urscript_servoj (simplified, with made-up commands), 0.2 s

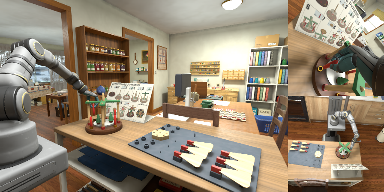R joints -53 42 -24 80 -27 48 83, 549 235 970, 2 -2 -100, 85 -52 3, 7, tips 13 30 104, 20 50 105, 5 49 105. Torso joints 578. Base. Camera -78 -561 1190, 84 53 -16, 53 -85 0
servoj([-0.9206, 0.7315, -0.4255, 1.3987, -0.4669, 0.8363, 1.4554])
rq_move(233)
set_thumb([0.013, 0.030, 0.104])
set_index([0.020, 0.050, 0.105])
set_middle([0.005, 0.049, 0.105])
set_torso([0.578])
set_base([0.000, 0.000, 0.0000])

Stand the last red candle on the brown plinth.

servoj([-0.9247, 0.7643, -0.4296, 1.4139, -0.4720, 0.7965, 1.4871])
rq_move(255)
set_thumb([0.013, 0.039, 0.102])
set_index([0.019, 0.046, 0.103])
set_middle([0.005, 0.045, 0.103])
